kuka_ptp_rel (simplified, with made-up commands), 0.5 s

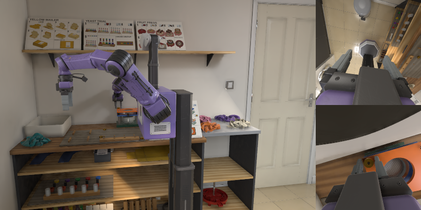R joints 118 51 -74 46 66 -68 27, 233 -890 1013, -4 -34 -94, -99 12 0, 37. L joints 145 19 51 84 -5 -104 77, 499 97 1208, 0 0 -100, 0 -100 0, 94. Torso joints 779. Base. Camera 272 1319 1417, -18 -97 -17, -98 18 0

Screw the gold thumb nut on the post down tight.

R: PTP_REL {A1 6.32, A2 2.02, A3 0.33, A4 1.64, A5 2.01, A6 1.54, A7 -26.39}
L: PTP_REL {A1 -0.09, A2 0.02, A3 -0.02, A4 0.14, A5 -0.19, A6 0.23, A7 -0.04}
SET_torso({t1 1.3})
